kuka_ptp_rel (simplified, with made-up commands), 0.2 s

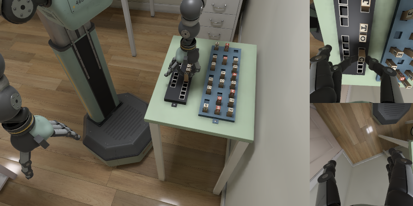R joints -8 125 -6 120 -59 23 37, 392 -467 232, 0 0 -100, 0 100 0, 126, tips 0 -75 145, 23 74 147, 0 74 147, -23 74 147. L joints 95 28 -115 108 -67 -3 10, 466 122 60, 0 0 -100, 93 36 0, 13, tips 0 17 144, 23 -78 145, 0 -14 146, -23 -84 143. Torso joints 766. Base. Camera 811 -484 803, -40 44 -81, 80 59 -7

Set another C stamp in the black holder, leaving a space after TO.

L: PTP_REL {A1 -0.92, A2 -0.27, A3 -0.34, A4 -0.78, A5 0.57, A6 -0.69, A7 -0.50}
L: GRIP(0.0)
